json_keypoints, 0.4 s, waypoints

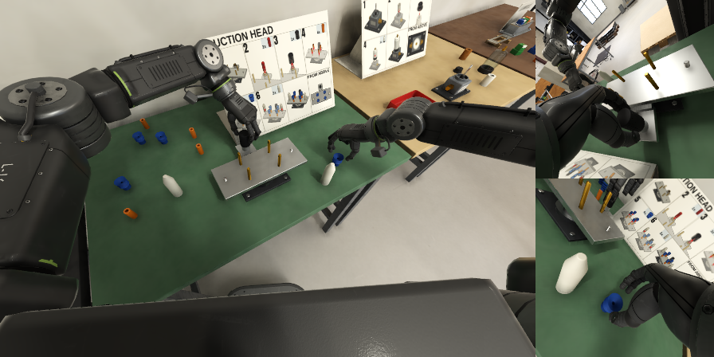R 495 -246 50, 0 0 -100, 74 68 0, 41, tips 13 12 104, 20 66 106, 5 67 105, -8 34 55, -18 33 50. L 543 35 92, 0 0 -100, 56 83 0, 37, tips 13 -15 104, 20 -65 106, 6 -64 105, -8 -33 52, -18 -33 47. Base. Camera 124 -6 505, 54 -4 -84, -7 -100 0
{"right": {"points": [495.2, -245.8, 170.1, 473.0, -266.5, 50.0, 518.0, -224.9, 50.2], "thumb": [12.7, 12.4, 104.4], "index": [19.7, 66.0, 105.6], "middle": [5.2, 66.5, 105.3], "ring": [-8.5, 33.7, 55.5], "little": [-18.3, 33.0, 50.1]}, "left": {"points": [543.1, 34.9, 212.3, 559.3, 59.0, 92.4, 527.5, 11.4, 92.2], "thumb": [13.4, -14.7, 104.5], "index": [19.9, -64.7, 105.6], "middle": [5.6, -64.2, 105.2], "ring": [-8.1, -33.2, 51.9], "little": [-18.0, -33.2, 46.7]}, "base": [0.0, 0.0, 0.000]}

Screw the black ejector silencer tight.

{"right": {"points": [495.1, -245.4, 170.3, 472.7, -266.3, 50.3, 517.9, -224.6, 50.3], "thumb": [12.8, 12.2, 104.4], "index": [19.7, 66.2, 105.6], "middle": [5.2, 66.6, 105.3], "ring": [-8.5, 33.4, 55.7], "little": [-17.8, 32.9, 49.4]}, "left": {"points": [543.0, 34.6, 212.2, 554.7, 61.0, 92.3, 531.5, 9.0, 92.1], "thumb": [13.0, -14.2, 104.1], "index": [19.9, -64.2, 105.6], "middle": [5.6, -64.8, 105.2], "ring": [-8.1, -33.4, 54.7], "little": [-18.0, -33.1, 48.3]}, "base": [0.0, -0.1, 0.000]}
